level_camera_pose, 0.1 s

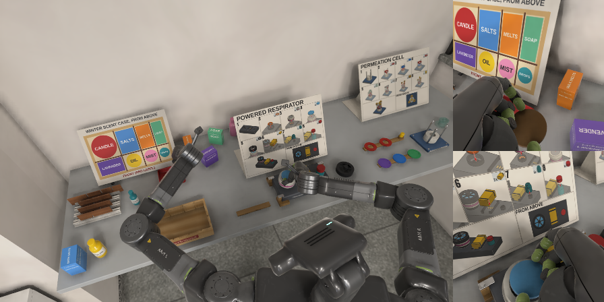R 182 955 715, -44 85 30, 55 -2 84, 29, tips 16 16 108, 16 77 108, 6 44 66, -10 41 59, -22 41 53. L -229 890 797, 23 87 45, 90 -1 -44, 29, tips 16 -17 107, 16 -77 108, 6 -45 65, -10 -42 59, -22 -41 53. Base. Camera 1053, -6 74 67, 100 8 0
R545739429456585530555498584029t500500500i500500500m500500500r500500500l500500500 L443723449523587545590499456029t500500500i500500500m500500500r500500500l500500500 B500500500

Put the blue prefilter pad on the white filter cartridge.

R546740429456585530555498584014t500504499i500496499 L443723449523587545590499456013t500495498i501505499l501501501
